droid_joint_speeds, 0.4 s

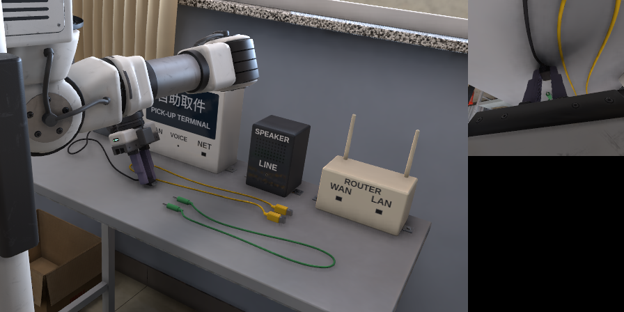R joints 9 95 -110 101 -92 95 -6, 640 220 20, 5 -42 -91, 99 13 0, 17. Torso joints 628. Camera -66 -549 531, 74 55 -39, 62 -78 10

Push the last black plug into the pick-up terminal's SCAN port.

[0.02, 0.12, 0.10, 0.16, -0.09, 0.03, -0.39, 0.91, 0.003]
